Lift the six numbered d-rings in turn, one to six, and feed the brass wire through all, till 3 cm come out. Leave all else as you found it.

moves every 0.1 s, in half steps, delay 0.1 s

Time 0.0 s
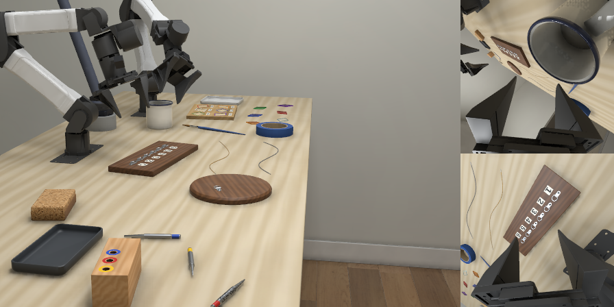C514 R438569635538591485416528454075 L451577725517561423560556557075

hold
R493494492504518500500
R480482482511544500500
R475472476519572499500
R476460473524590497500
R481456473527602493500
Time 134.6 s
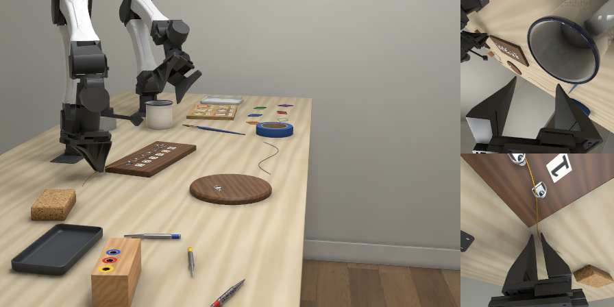C514 R418599599487598483573498432014 L451577725517561423560556557075

hold
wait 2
R492494512
R494484511503500501500
R491470510503496503500
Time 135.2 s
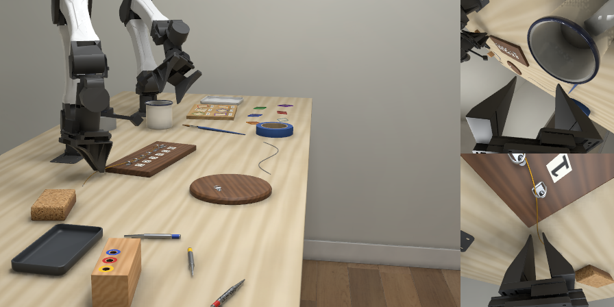C514 R418599599487598483573498432020 L451577725517561423560556557075

R482454503499488509500
R486444503497470514504
R497442514495448519500
R505450535497428525503
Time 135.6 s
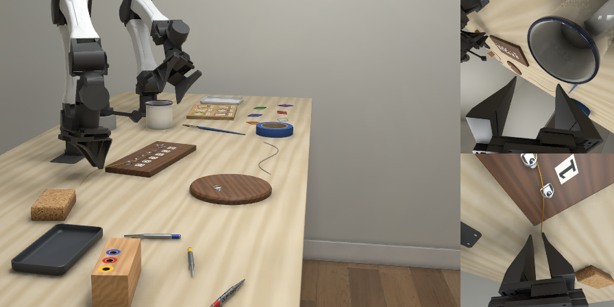C514 R417596600486598485575500434024 L451577725517561423560556557075

R513464559502412532500
R513472575505406535503
R511478580506404536500
R513480581505402535500
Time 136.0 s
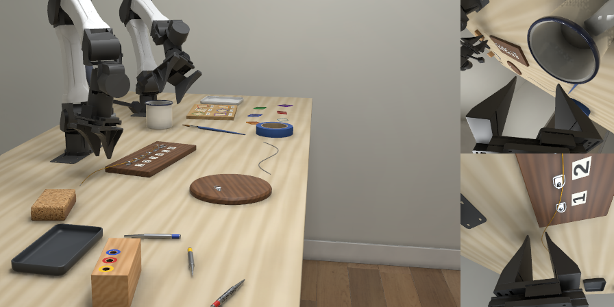C514 R421591607483596479593508464030 L451577725517561423560556557075

R519480579503402533500
R526480576502402532504
R535484574502402532500
R542486576500400532500
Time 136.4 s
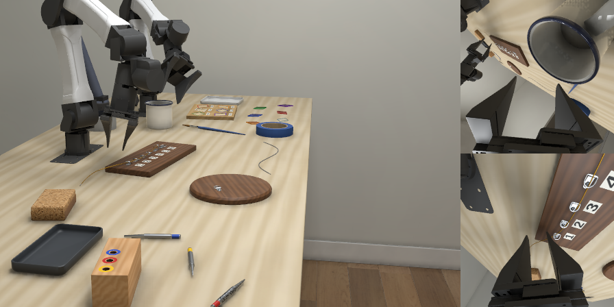C514 R427590619483595473597521512034 L451577725517561423560556557075

R549490577500398532500
R553496582499398530500
R553502588499400529500
R555510588499408524500
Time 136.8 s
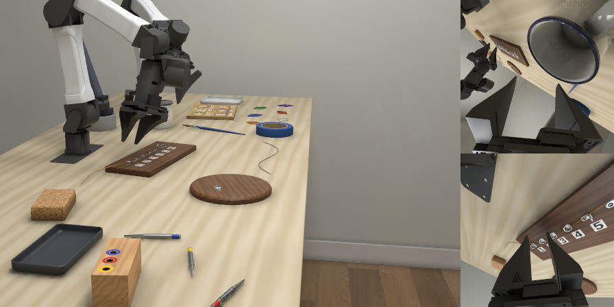C514 R435589633487593467576531557034 L451577725517561423560556557075

R560518584500420515500
R546524565501440513500
R523530545503460512500
R508526525502476510500
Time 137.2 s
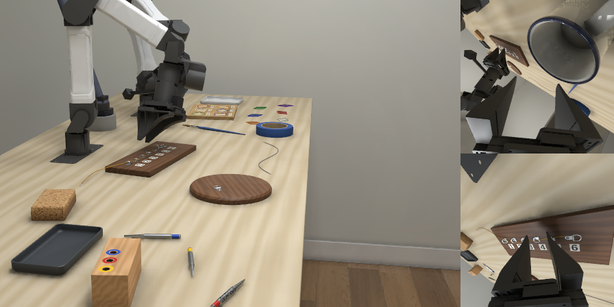C514 R442592647491593463542537583034 L451577725517561423560556557075

R503518514
R503512507502492504500
R502510506
hold
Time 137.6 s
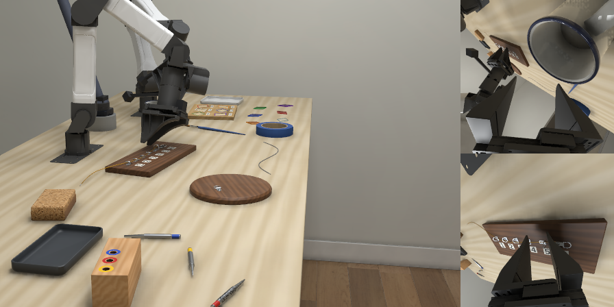C514 R443594650491592463533538586034 L451577725517561423560556557075

R505512502500496500500
R507516497495500498500
R519516492493502494500
R530514490493504492500
R538508487494504491500
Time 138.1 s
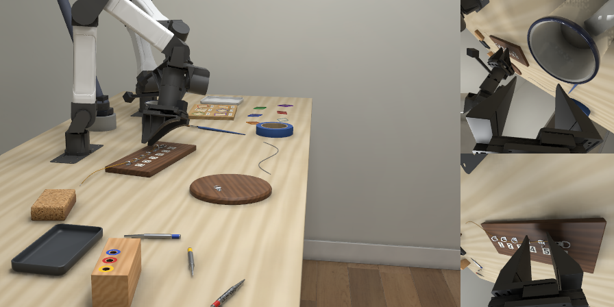C514 R443595650492593463533538587034 L451577725517561423560556557075

R538504487495500493500
R539500489
R539498489
R534498488
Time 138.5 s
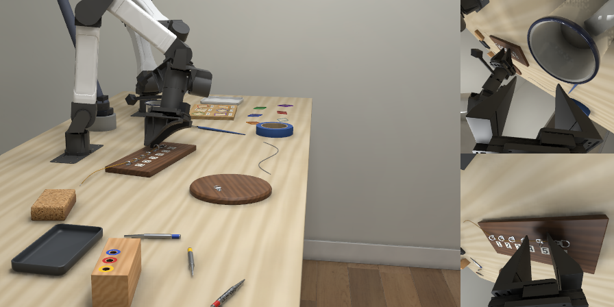C514 R445596649492592462534538586034 L451577725517561423560556557075

hold
R526498489
hold
hold
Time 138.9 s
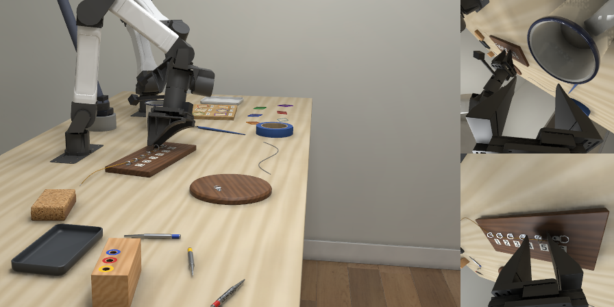C514 R447596648493592462534538586034 L451577725517561423560556557075

R520500492
R520500492
R508498499499500498500
R487494510503502501500
R474492515505504502500
R468492517
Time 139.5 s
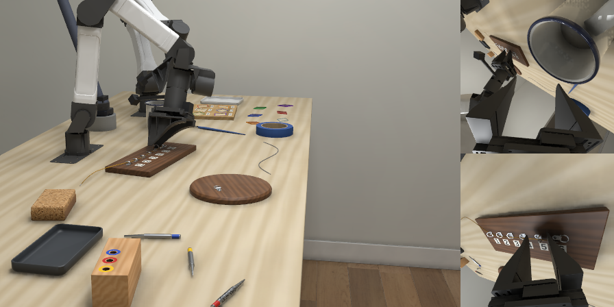C514 R447596649493592462534538586034 L451577725517561423560556557075

R467486515
R477476518504502500500
R490470517506504498500
R497466519505506496500
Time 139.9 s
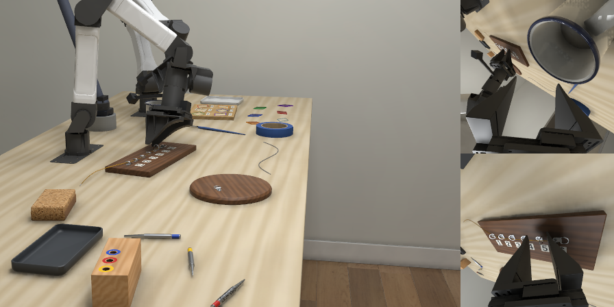C514 R445595650493593463535537586034 L451577725517561423560556557075

R508470525506506498500
R523480536504506500500
R534490547503504501500
R542502554503502503500
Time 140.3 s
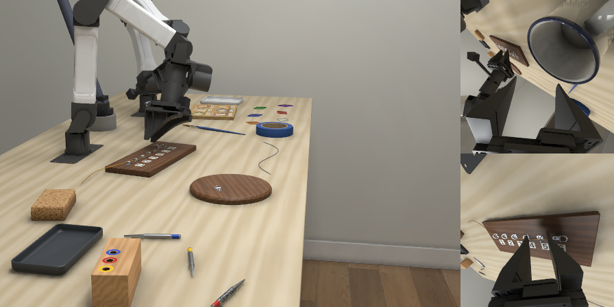C514 R446592651493593463536537586034 L451577725517561423560556557075

R542514554503500503500
R542518550504500500500
R530520537
R511524526503502503500
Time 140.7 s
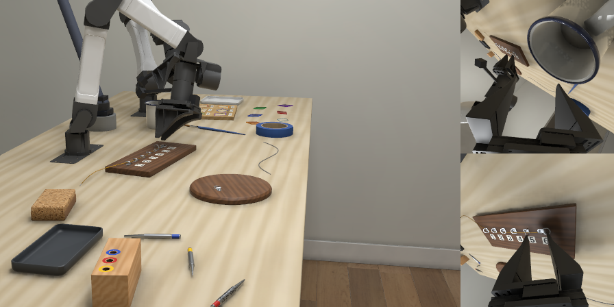C514 R452593658493593463535537586034 L451577725517561423560556557075

R498524516
R496520512503502503500
hold
hold
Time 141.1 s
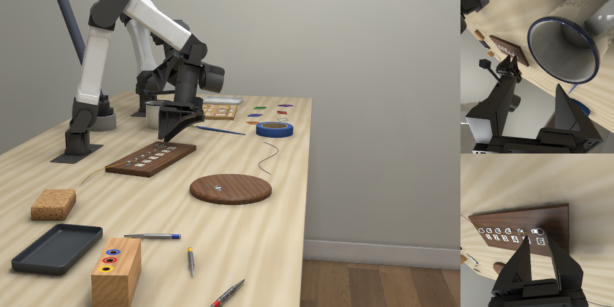C514 R453594659493593463534537586034 L451577725517561423560556557075

hold
R500522500501502502500
R503528490501500502500
R500536485499500503500
R495536483498498505500
R496522480496496502500
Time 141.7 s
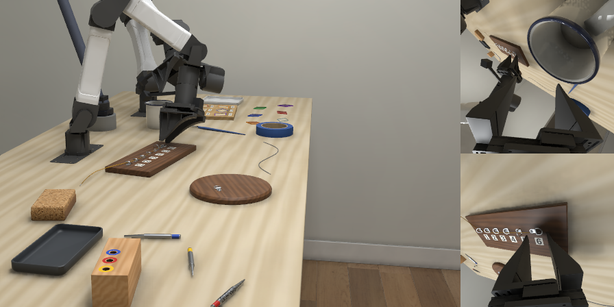C514 R454595659493593463535537586034 L451577725517561423560556557075

R502504480498496494500
R501502476497498493500
R495502472496498495500
R482498466494500500500
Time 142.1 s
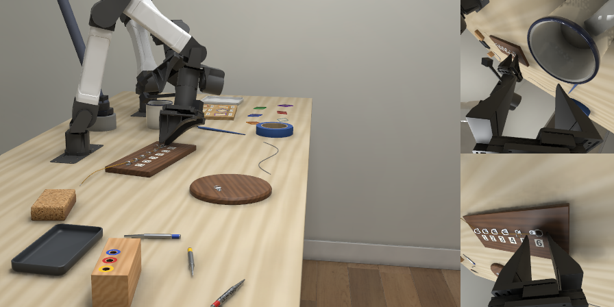C514 R454596658494593463534537587034 L451577725517561423560556557075

R472492464492498507500
R481480469493498505500
R496470474496498500500
R501464480495498498500
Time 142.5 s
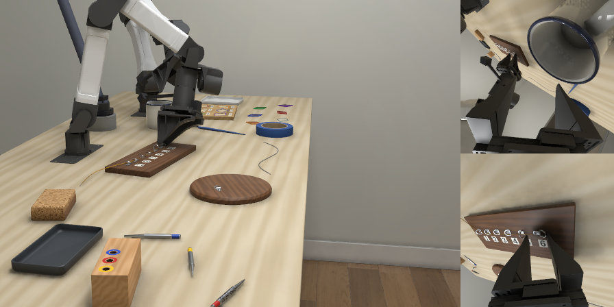C514 R452596656494593463535536586034 L451577725517561423560556557075

R503462481496498495500
R506462483
R506466483
R495472478497496497500
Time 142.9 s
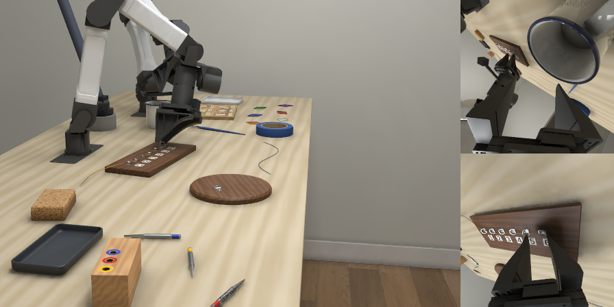C514 R452594654493593463535537586034 L451577725517561423560556557075

R484480476496496502500
R476482473495496504500
R473482470496498506500
R483474479501502502500
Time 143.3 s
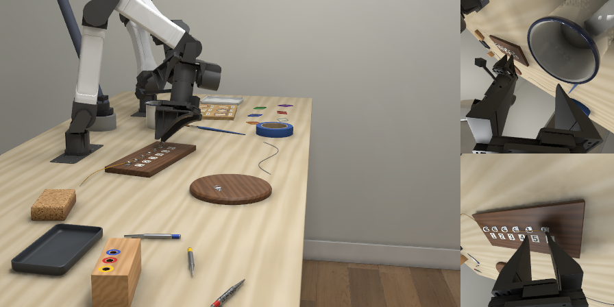C514 R451592653494593463534537586034 L451577725517561423560556557075

R497468486506508493500
R494472474508526484500
R483480453512546476497
R467486423512566471500
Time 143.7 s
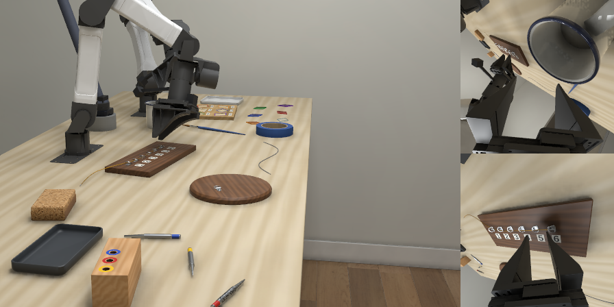C514 R450590650493593464537536585034 L451577725517561423560556557075

R449496400513580469496
R440504389513582469500
R438506385512580467500
R443508385512580465500
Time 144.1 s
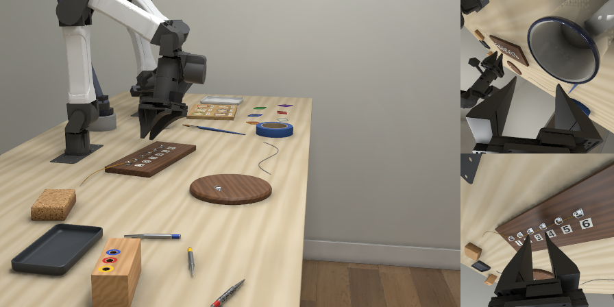C514 R443588635493595469569527567028 L451577725517561423560556557075

R447510386510578466497
R453512379507580465500
R454516372507580465500
R447520370505584465500
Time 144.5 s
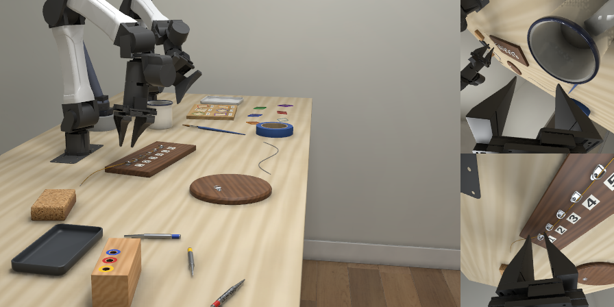C514 R432589616493597476594514530025 L451577725517561423560556557075

R440526373505584470500
R445528386505574474500
R457520399502562478500
R475514422497544482500
